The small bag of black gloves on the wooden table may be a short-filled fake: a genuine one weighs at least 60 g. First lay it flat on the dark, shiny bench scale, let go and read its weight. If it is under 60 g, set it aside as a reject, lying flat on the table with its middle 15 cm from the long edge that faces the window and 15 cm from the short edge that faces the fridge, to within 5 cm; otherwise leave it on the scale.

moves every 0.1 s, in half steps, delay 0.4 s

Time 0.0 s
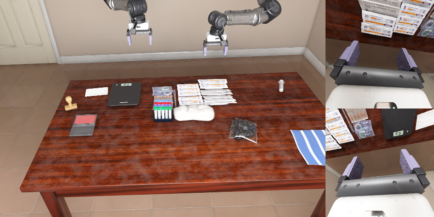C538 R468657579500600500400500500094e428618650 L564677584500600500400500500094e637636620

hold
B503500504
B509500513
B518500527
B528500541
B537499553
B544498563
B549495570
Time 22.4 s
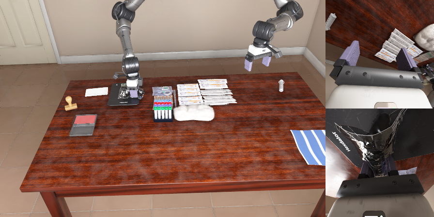C538 R456724563500600499511501599029e443635632 L609677546500600500408500461094e661636608

R500504503500500500500
hold
hold
R499502504
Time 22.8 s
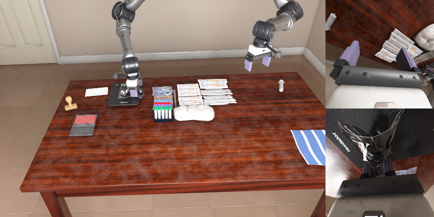C538 R455724563500600500512500599022e443635632 L608677546500600500408500461094e661636608

R499494504
R499482504501500501500
R499466504e482478502
R499446501501500501500
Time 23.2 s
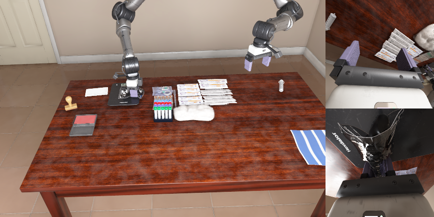C538 R455724563500600499512501599022e443635632 L608677546500600500408500461094e661636608

R499428499
R500416500
R499414501
R499418501
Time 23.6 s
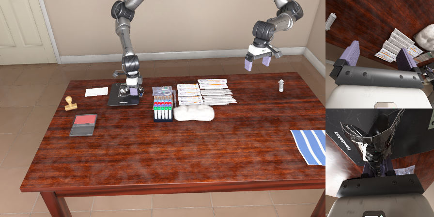C538 R455721564500600500512500599021e441633633 L609677546500600500408500461094e661636608

R500438500
R500470500
hold
hold
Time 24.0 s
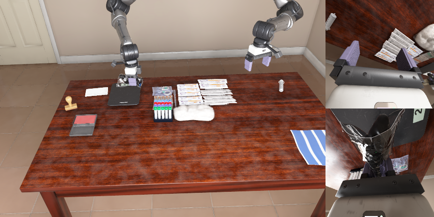C538 R455704564499600500512500599021e436625636 L609677546500600500408500461094e661636609

hold
hold
hold
hold
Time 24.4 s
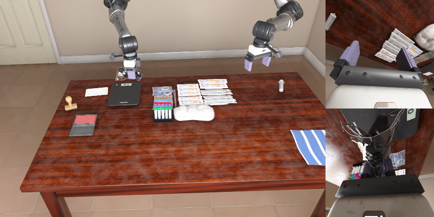C538 R455696564500600501512499599021e433621637 L609677546500600500408500461094e661636609

hold
hold
hold
hold
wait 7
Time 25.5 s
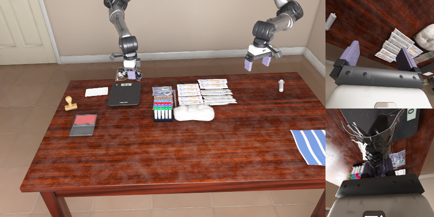C538 R455696564500600501512500599021e434621637 L609677546500600500408500461094e661636609

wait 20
B502499500
B508497498
B516494496
B524490494
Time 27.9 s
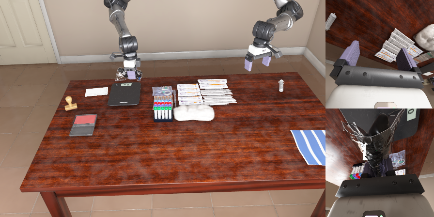C538 R455696564500600501512500599021e434621637 L609677546500600500408500461094e661636609

B531487493
B538485491
B545482489
B551480487
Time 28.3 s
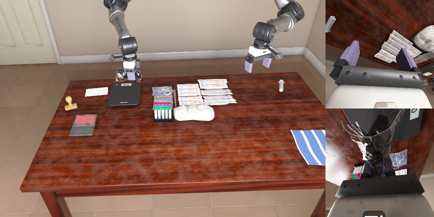C538 R455696560500600501512499599021e434621634 L608677542500600500408500461094e661636605

B556479486
B560478485
B564477485
B567477484
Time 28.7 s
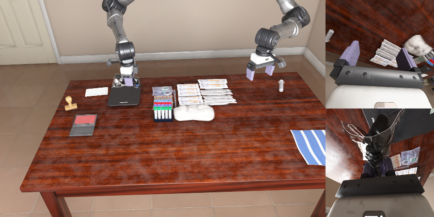C538 R453696545500600501515499599021e434621621 L605677522500600500407500464094e660636586

B569477483
R501500498 B570478483
B569479484
B568480484
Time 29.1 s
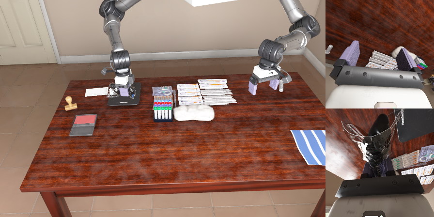C538 R450696526500600501519500598021e434621600 L602677497500600500405500467094e659636555

B566482484
B563483485
B558485486
B553487488
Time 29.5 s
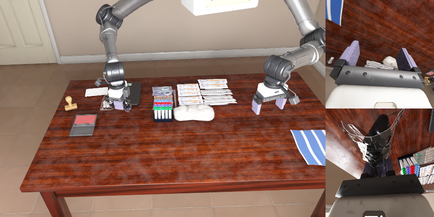C538 R447696497500600500524500597021e434621575 L596677460500600500404500473094e657636519

B548489489
B542491490
B534493492
B526494494
